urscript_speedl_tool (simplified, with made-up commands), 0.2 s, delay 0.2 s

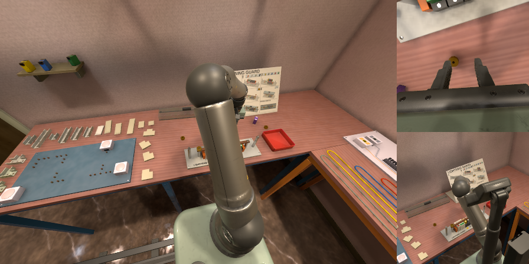R 184 554 535, 0 100 -1, -100 0 -1, 40. Base. Head -12 49. Camera 633, 0 75 66, 100 0 0

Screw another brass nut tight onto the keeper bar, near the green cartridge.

speedl(in_tool([-0.032, -0.049, 0.039, -0.01, 0.03, -0.66]), a=5)
rq_move(161)
set_base([0.000, 0.000, 0.00])
set_head([0.00, 0.00])
